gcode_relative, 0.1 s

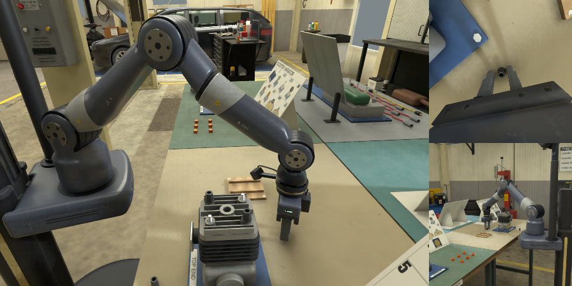R 534 -309 18, -1 0 -100, 56 83 -1, 30. Base. Camera 243 -713 505, 25 86 -46, 96 -29 -3

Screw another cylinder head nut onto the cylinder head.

G91 G1 X0.7 Y0.4 Z-0.9 A0.0 B0.0 C0.0 S7.5
